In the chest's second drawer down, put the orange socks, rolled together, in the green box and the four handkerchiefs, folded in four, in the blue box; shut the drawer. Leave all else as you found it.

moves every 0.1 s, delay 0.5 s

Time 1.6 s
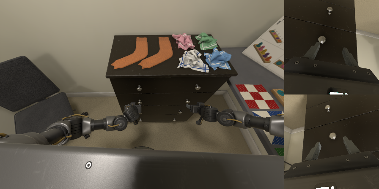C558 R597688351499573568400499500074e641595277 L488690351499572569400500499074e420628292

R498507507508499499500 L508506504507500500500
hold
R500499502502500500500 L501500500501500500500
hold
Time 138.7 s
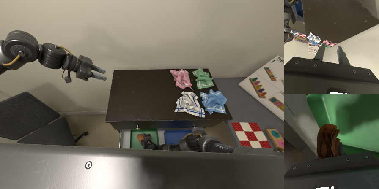C558 R505735303478579557497558419026e570637275 L453606352567571522469500595038e361568297

R500504500e500505500 L501505500
R500505500e500505500 L501505500
R500506500e499506500 L500505499
R500505500e500505500 L500505500
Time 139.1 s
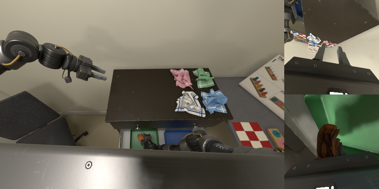C558 R505735303478579557497558419026e570637275 L453606352567571522469500595038e361567297

R500505499e500506500 L500505500
R500505500e500506500 L500506500
R501506500e500506500 L500506500
R501506500e500506500 L500506500
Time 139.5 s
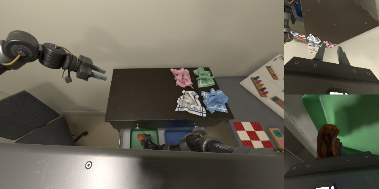C558 R505735303478579557497558419026e570637275 L453606352567571522469500595038e361568297

R500506500e500506500 L500505500
R500506500e500506500 L500505499
R500505500e500506500 L500505499
R500505500e500506500 L500506500
